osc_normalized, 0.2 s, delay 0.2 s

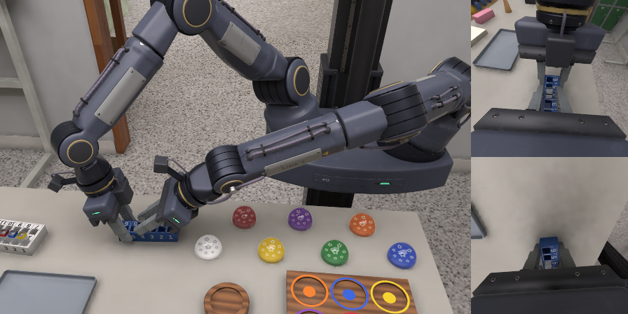R 403 -506 19, -2 26 -97, -100 -7 0, 34. L 406 -470 43, 5 -77 -64, -100 -6 0, 25. Camera 958 -229 647, -79 -8 -61, -9 100 0

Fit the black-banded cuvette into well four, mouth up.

[0.000, 0.000, 0.000, 0.000, 0.000, 0.000, 1.00, -0.016, 0.186, 0.094, 0.000, 0.000, 0.000, 0.55]
